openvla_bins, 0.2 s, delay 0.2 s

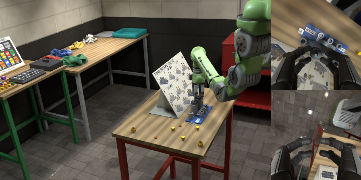R 681 -118 1956, 8 91 41, -23 42 -88, 16, tips 19 -16 131, 18 16 131, -18 16 131, -18 -17 131. L 366 34 1751, 8 91 41, -3 41 -91, 24, tips 18 20 146, 18 -20 146, -18 -21 147, -18 20 147. Base. Camera 882, -9 -91 -41

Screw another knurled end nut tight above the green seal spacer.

128 128 128 128 128 128 32 128 128 128 128 128 128 128 128 128 128 128 128 128 128 128 123 72 103 29 128 126 128 128 130 128 128 129 128 128 127 128 128 128 128
